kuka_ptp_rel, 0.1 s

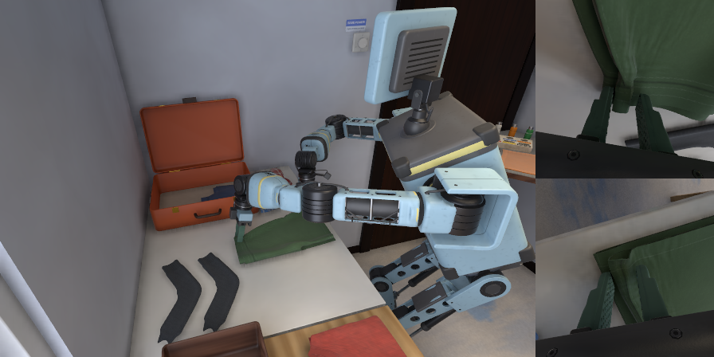R joints 108 42 -92 112 88 -75 46, 439 -126 26, -10 22 -97, -39 89 24, 25. L joints 117 -1 -106 40 -95 78 -111, 685 90 31, 16 21 -96, -43 89 12, 26. Torso joints 368. Base. Camera 415 917 773, 16 -85 -50, -99 -16 -3

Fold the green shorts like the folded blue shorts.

R: PTP_REL {A1 1.57, A2 -0.04, A3 -1.59, A4 0.23, A5 -0.74, A6 -0.60, A7 0.64}
L: PTP_REL {A1 0.04, A2 -0.49, A3 0.26, A4 -0.30, A5 -0.04, A6 -0.62, A7 0.52}
